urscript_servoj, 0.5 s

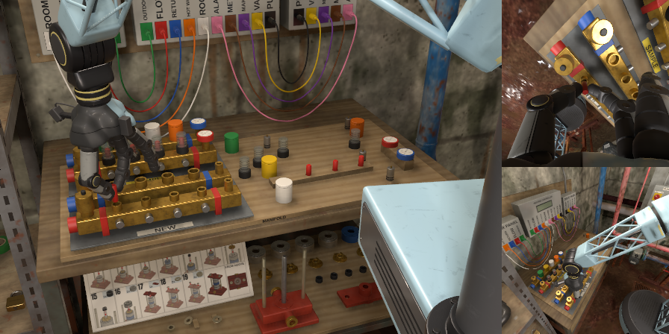R joints -66 56 -25 84 24 45 63, 569 588 118, 5 -3 -100, 87 -49 6, 7, tips 0 -17 175, 30 105 172, 0 13 178, -30 95 176. Torso joints 590. Camera -327 396 630, 88 -7 -48, -9 -100 -2
servoj([-1.1521, 0.9698, -0.4370, 1.4574, 0.4268, 0.7934, 1.1051])
rq_move(244)
set_thumb([0.000, -0.017, 0.175])
set_index([0.030, 0.105, 0.172])
set_middle([0.000, 0.013, 0.178])
set_ring([-0.030, 0.095, 0.176])
set_torso([0.590])

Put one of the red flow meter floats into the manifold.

servoj([-1.1425, 0.9850, -0.4298, 1.4452, 0.4296, 0.7965, 1.1016])
rq_move(255)
set_thumb([0.000, -0.008, 0.172])
set_index([0.030, 0.108, 0.170])
set_middle([0.000, -0.001, 0.172])
